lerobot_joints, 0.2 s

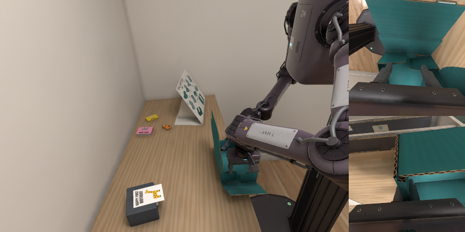R joints -7 21 -59 96 29 -46 22, 361 -20 851, 55 14 -82, -25 97 0, 9. L joints 23 59 -69 115 -53 -35 47, 282 174 898, 3 -18 -98, 97 25 -2, 68. Torso joints 921. Base. Camera 323 746 1494, 30 -81 -50, -95 -29 -11
{"right_j1.pos": -6.6, "right_j2.pos": 21.4, "right_j3.pos": -59.1, "right_j4.pos": 95.7, "right_j5.pos": 28.9, "right_j6.pos": -45.6, "right_j7.pos": 22.3, "right_grip.pos": 8, "left_j1.pos": 23.0, "left_j2.pos": 59.3, "left_j3.pos": -68.6, "left_j4.pos": 114.8, "left_j5.pos": -52.9, "left_j6.pos": -34.9, "left_j7.pos": 46.7, "left_grip.pos": 62, "t1.pos": 920.8, "forward.pos": 0.0, "left.pos": 0.0, "turn_left.pos": 0.0}

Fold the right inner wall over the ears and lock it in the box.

{"right_j1.pos": -6.3, "right_j2.pos": 20.6, "right_j3.pos": -59.0, "right_j4.pos": 93.5, "right_j5.pos": 28.4, "right_j6.pos": -45.0, "right_j7.pos": 22.6, "right_grip.pos": 6, "left_j1.pos": 23.0, "left_j2.pos": 58.7, "left_j3.pos": -68.8, "left_j4.pos": 113.5, "left_j5.pos": -52.8, "left_j6.pos": -34.8, "left_j7.pos": 46.3, "left_grip.pos": 62, "t1.pos": 919.9, "forward.pos": 0.0, "left.pos": 0.0, "turn_left.pos": 0.0}
